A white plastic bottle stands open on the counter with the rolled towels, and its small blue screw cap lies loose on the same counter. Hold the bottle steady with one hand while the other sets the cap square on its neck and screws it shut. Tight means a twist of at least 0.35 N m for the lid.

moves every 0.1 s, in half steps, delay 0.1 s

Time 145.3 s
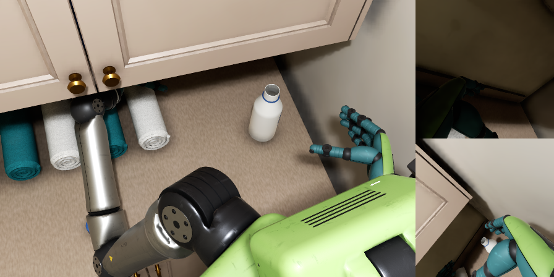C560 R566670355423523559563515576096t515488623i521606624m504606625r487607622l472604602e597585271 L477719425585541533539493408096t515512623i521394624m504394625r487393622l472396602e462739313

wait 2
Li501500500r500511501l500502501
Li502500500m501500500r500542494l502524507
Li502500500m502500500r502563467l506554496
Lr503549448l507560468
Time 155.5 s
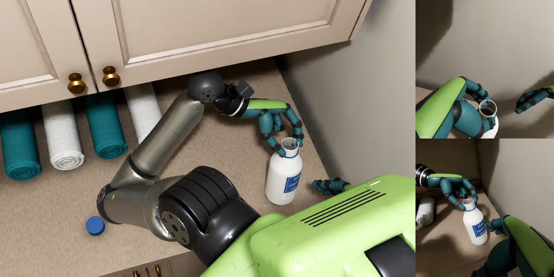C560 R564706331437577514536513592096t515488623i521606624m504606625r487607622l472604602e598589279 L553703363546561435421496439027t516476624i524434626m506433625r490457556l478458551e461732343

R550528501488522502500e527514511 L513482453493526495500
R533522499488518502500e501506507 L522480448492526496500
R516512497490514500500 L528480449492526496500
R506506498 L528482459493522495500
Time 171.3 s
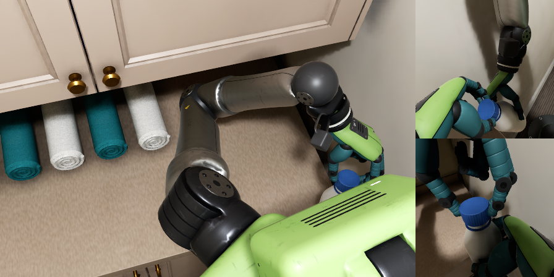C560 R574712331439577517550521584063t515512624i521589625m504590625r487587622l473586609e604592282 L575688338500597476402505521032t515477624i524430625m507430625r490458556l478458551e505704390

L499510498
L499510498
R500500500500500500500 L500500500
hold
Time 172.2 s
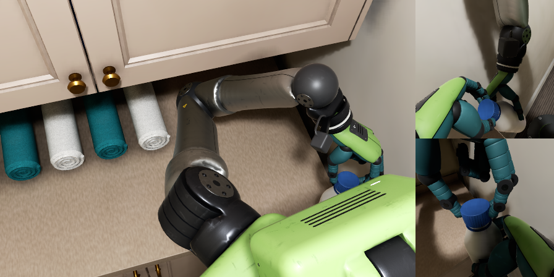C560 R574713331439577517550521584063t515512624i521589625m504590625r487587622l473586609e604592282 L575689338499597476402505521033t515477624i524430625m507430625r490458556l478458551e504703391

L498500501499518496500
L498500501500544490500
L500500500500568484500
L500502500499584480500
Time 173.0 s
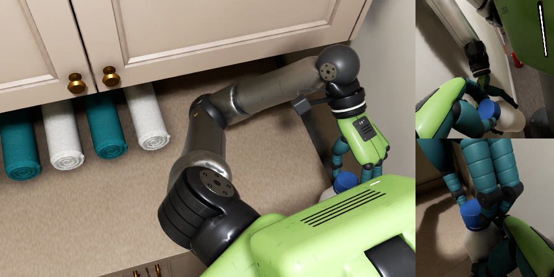C560 R574713331439577517550521584063t515512625i521589625m504590625r487587622l473586609e604592283 L575689338499597476449520584032t517477624i523429625m504431625r489457556l478458551e513710387

L500500500501546489500t500482495i500509498m501508497
Lt501500500i499500500m499500500
Lt501501500i499499500m499499500
Lt501501500i499498500m499499500
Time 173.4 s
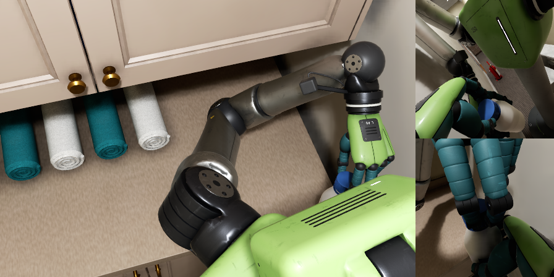C560 R574713331439577517550521584063t515512625i521589625m504590625r487587622l473586609e604592282 L575689338500597476484523596034t516479624i524429625m504430626r489457556l478458551e521710385

Lt500501500i500498500m500498500
L500500500500498500500t500503500i500496500m500497500
L500500500499474506500t499509500i500491500m501490500r500502503l501502503
L500502500501444514500t499507500m502492500r500501503l500501503
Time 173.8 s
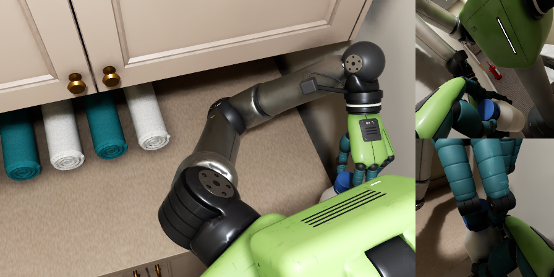C560 R574713331439577517550521584063t515512625i521589625m504590625r487587622l473586609e604592282 L575689338500597477483523596040t517481624i523425625m504427626r489457556l478458551e521710385

L497500500501424520500t499504500i500496500m502496500r500502506l501502506
Rm502485498r500494499 L500500500501414520500t499500500i501501500r500500504l500501504
L500500500501412520500t499493500i501505500m501505500r500501506l501501505
L500500500501414520500t499494500m501506500
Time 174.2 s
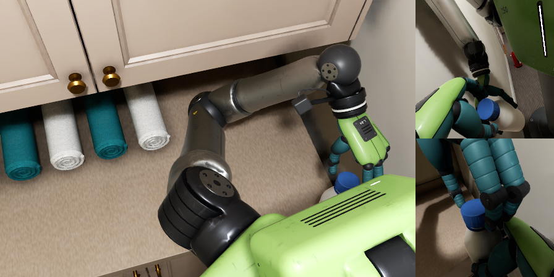C560 R574713331439577517550521584063t515512625i521589625m504590625r487587622l473586609e604592282 L575689338499597477435517574053t516487625i523419625m506420626r490459562l478461556e508708388

L500498500500432516500t500495500i500505500m500506500
Rr501493500 L499498498499462508500t500496500i500505500m500506500
L500500500t500496500i500505500m500506500
Lt500496500i500505500m500506500
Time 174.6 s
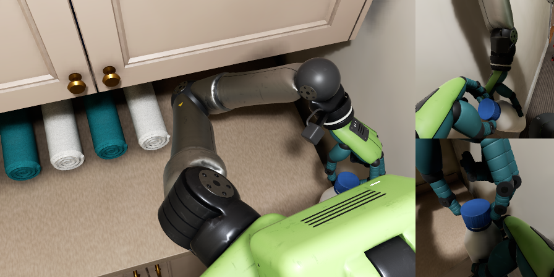C560 R574713331439577517550521584063t515512625i521589625m505590625r487587621l473586609e604592282 L575689338500597476407508535040t515481625i524425625m506427626r490460566l479461559e501702391

L500500500500514497500t500501500i500505500m500500499
L499500498500544490500t501487497i499505499m500507497r500500499l500500499
L500502500499570483500t502470491i498512497m500514495r500500497l500500498
L500502500499584480500t503463487i498516495m499518493l501500497
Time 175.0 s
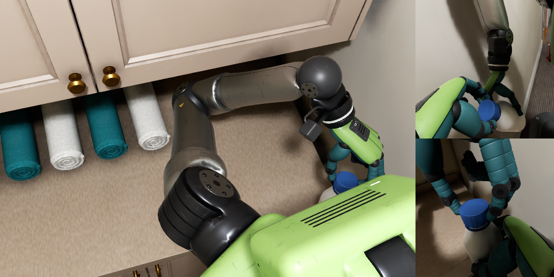C560 R574713331439577517550521584063t515512625i521589625m505590625r487587621l473586609e604592282 L575689338499597476413511548036t516480625i524429626m506430625r490460566l479461559e502704391

L500500500498588478500t501470490i498514496m499516494r500500497
L500500500498586478500r500500497l501499497
L500500500499580480500t500476493i499511497m500512496l500500498
L502500499500552487500t500491498i500505499m500505499r500500501l500500501
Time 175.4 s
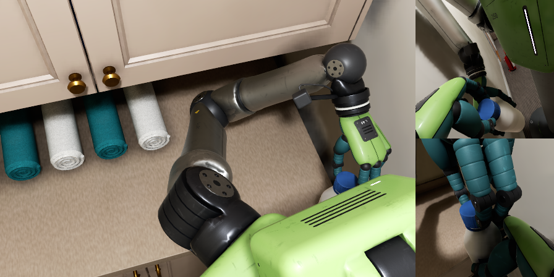C560 R574713331439577517550521584063t515512625i521589625m505590625r487587621l473586609e604592282 L575689338499597476460522589033t516477624i523429625m505430625r490460562l479461556e513708388

Lt500501500i501500500m501500500
Lt500501500i500499500m500499500
L498500501501496502500t500501500i500498500m500498500
L500500500501470507500t500501500i500498500m500498500
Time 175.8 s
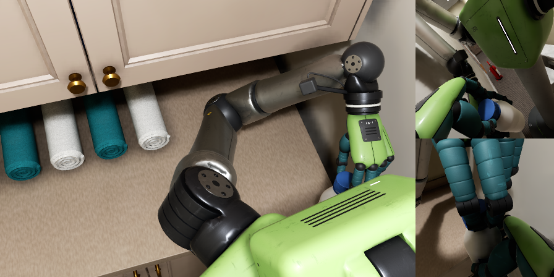C560 R574713331439577517550521584063t515512625i521589625m505590625r487587621l473586609e604592282 L575689338499597476483523596037t517480624i524427625m506429625r490460563l479461557e519708387

L500500500501438514500t500504500i500495500m500494500
L498500501501420520500t499506500i500494500m501492499r500500502l500500501
L500500500501414523500m501494500l500500502
L500500500502414522500t499494500i499505500m501505500r500500503l500500503
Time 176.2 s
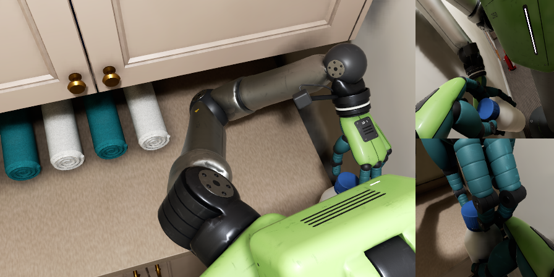C560 R574713331439577517550521584063t515512625i521589625m505590625r487587621l473586609e604592282 L575689338499597477446519582046t516483624i524422625m506422625r490460563l479461557e509706389

L499500498502416519500t499494500i499505500m500505500
L499500498500436513500t499494500i500505500m500505500
L500500500498468507500t500496500i500505500m500505500
Lt500496500i500499500m500505500
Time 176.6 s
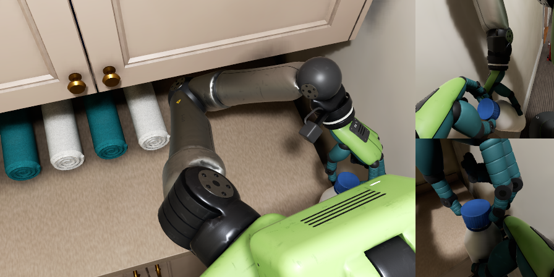C560 R574713331439577517550522584063t515512625i521589625m505590625r487587621l473586609e604592282 L575689338499597477408509538039t515479624i524425625m506426625r490460566l478461560e499700392

L500500500500500500500t500501500i500501500m500501500
Lt501484496i499508498m500507497r500500498l501500498
Lt503469490i498516496m499514494r500500497
Li498515496m499514495r500500497l501500497
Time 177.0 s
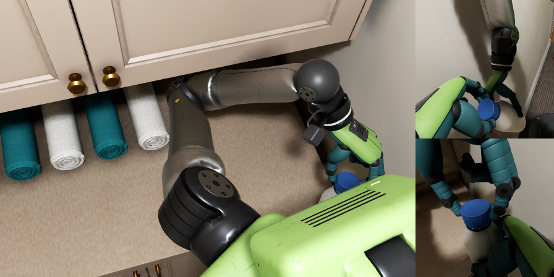C560 R574713331439577517550522584063t515512625i522589625m505590625r487587621l473586609e604592282 L575689338499597476407508535036t515478624i524427625m506428625r490460566l479461559e498700392

L500498500499518496500t503470490i498516496m499515495r500500497
L500498500500550487500m500515495r500500497l501500498
L501500502500574482500t503469489i498517496r500500497l500500498
L500500500499584480500r500500497l500500498
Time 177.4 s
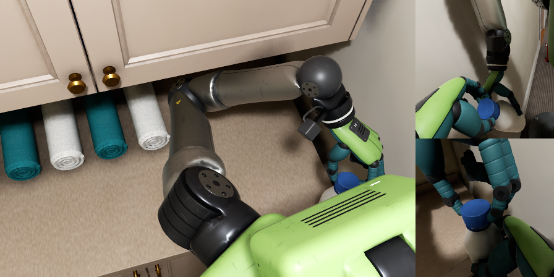C560 R574713331439577517550521584063t516512625i522589625m505590625r487587621l473586609e604592282 L575689338499597476414512550033t515476624i524427625m505429625r490460562l479461556e500702391

L500500500498588478500t503468489i498518496m500516495l500500498
L500500500498588478500t502467488m500516494r500499497l500499498
L500500500500576482500t501476493i499513497m500512496r500500498
L500500500500544490500t500493498i499504499m500503499r500500501l500500501
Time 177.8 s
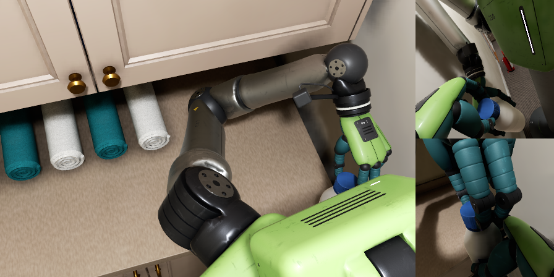C560 R574713331439578517550521584063t516512625i522588625m505590625r487587621l473586609e603592282 L575689338499597476464522591033t515476624i524428625m506429625r490460559l479460553e512706389

L500500500500514497500t500501500i500499500m500499500
Lt500501500i500498500m500498500
L500500500501492502500t500501500i500498500m500498500
L500500500500464510500t500501500i500498500m500498500
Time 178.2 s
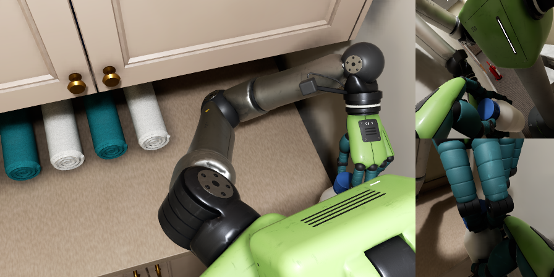C560 R574713331439578517550521584063t516512625i522589625m505590625r487587621l473586609e604592282 L575689338499597476483523596037t515479624i524426625m506427625r490460560l478460554e517707388

L498500501501434517500t500507500i500494500m500494500r500500501l500500501
L498500501501418520500t500507500m501492500r500500503l500500502
L500498500501412520500t500499500i500502500m501500500r500500506l501501505
L500500500501414520500t500494500i500505500m501505500
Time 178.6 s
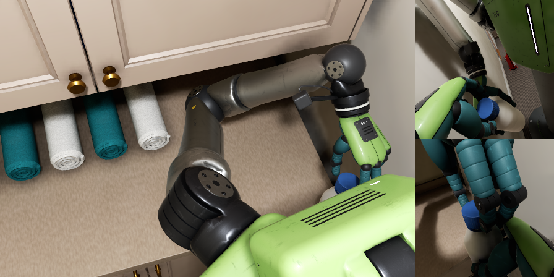C560 R574713331439577517550521584063t516512625i522588625m505590625r487587621l473586609e604592282 L575689338499597477444519581048t515484624i524420625m506421625r490460561l478460555e507704390

L500500500501422520500i500505500m500505500
L500500500500444513500t500496500i500505500m500505500
L500498500501476504500t500497500i499500500m500505500
Lt500501500m500505500
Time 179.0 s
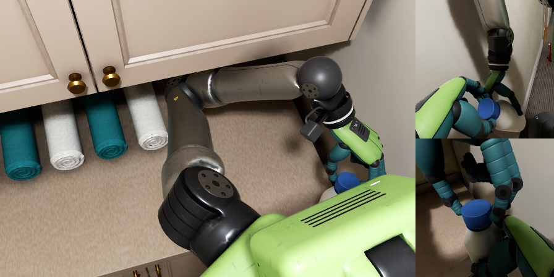C560 R574713331439577517550522584063t516512625i522589625m505590625r487587621l473586609e604592282 L575689338499597476408509539038t515478624i524425626m506426625r490460566l479461560e497698393

Lt500498499i499503499m500501499
L499500498499524496500t502480495i499512498m499509497r500500498l500500498
L499500498499556486500t504465488i499519496m499516494r500500497
Rm500486499r502493500 L500500500499576480500t504459483i498522494m499520492r500500497l501500497
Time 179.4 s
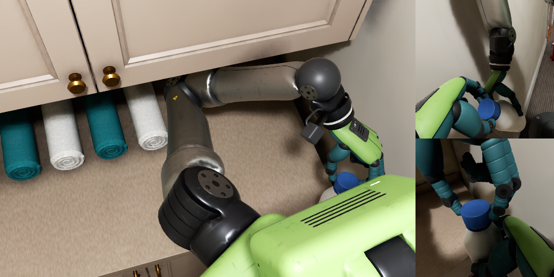C560 R574713331439577517550521584063t516511625i522588625m505590625r487587621l473586609e604592282 L575689338499597477410509543035t515477624i523427625m506428625r490460565l479461559e497698393

L500500500498586478500i498523493r500500497
L502500499499588480500t504460483i498524493m500520492r500500497l501499497
L502500499499584480500r500500497
L500500500499568483500t502475492i498514497m500512496r500500499l500500499
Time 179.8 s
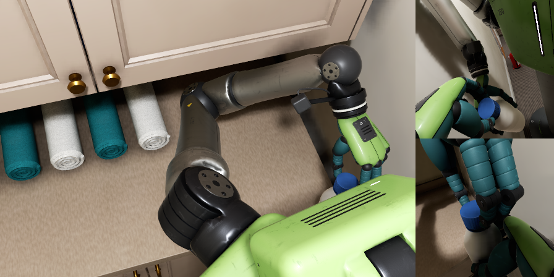C560 R574713331439578517550521584063t515511625i522588625m504590625r488587621l473586609e603592282 L575689338499597476453520586032t515476624i524427625m506429625r490460561l479461556e508704390

L500500500500536490500t501495499i499502500m499502500r500500501l500501501
Lt501500500i499499500m499499500r500500502
Lt500501500i500498500m499498500l500500502
L498500501501490504500t500501500i500498500m500498500
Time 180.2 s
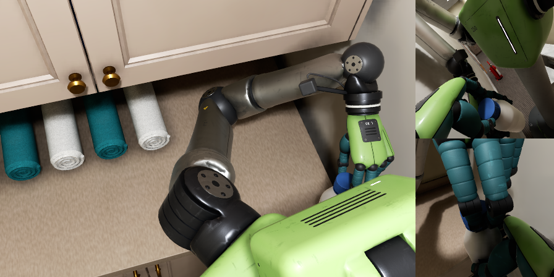C560 R574713331439578517550521584063t516511625i522588625m504590625r488587621l473586609e603592283 L575689338500597476483523596036t515478624i524426626m506428625r490460561l479461555e516705389

L498500501500468510500t500501500i500497500m500498500
L500500500501442514500t500508500i500493500m500493500r500500501
L500500500502424519500i500494500m501492500r500500502l500500502
L500500500501412520500i500498500
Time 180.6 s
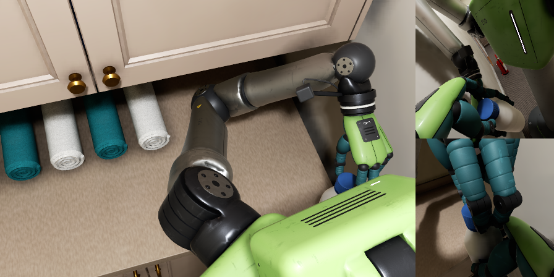C560 R574713331439577517550521584063t516512625i522588625m504590626r488587622l473586609e604592282 L575689338499597477461521589043t515481624i524422626m505423625r490460562l479461557e510704390

L499500498499408521500t500502500i500501500m501500500r500500502l500500502
L499500498501414520500t500494500i500504500m500505500r500500502
L500500500501426517500t500494500i500505500
L500500500500444513500i500505500m500505500
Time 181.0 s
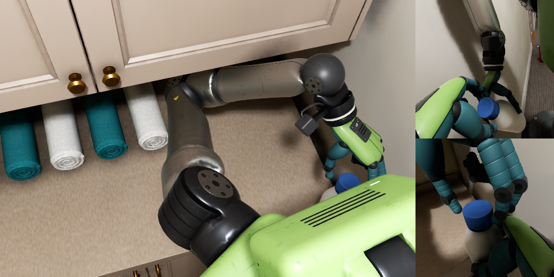C560 R574713331439577517550521584063t516512625i522588625m504590626r488587622l473586609e604592282 L575690338499597477412510546050t515485624i524420626m506420625r491460565l479461559e497697393

L500500500499472506500t500496500i500506500m500505500
L500500500500492503500i500506500m500505500
Lt500497500i500500499m500505500
L500500500500500500500t500501500i500498500m500505500
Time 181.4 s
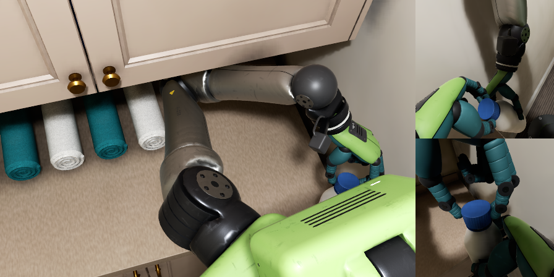C560 R574713331439577517550522584063t516511625i522588625m504590626r488587622l473586609e604592282 L575690338499597476403505522038t515479624i524426626m506427625r491460566l479461559e495694395

Lt501489498i499508499m500505498
Lt502474493i499516497m500511496r500500497l500500498
L500500500500512497500t502477494i499513497m500510496l501500497
L500500500500540490500t502475493i498514497m499511496r500500497
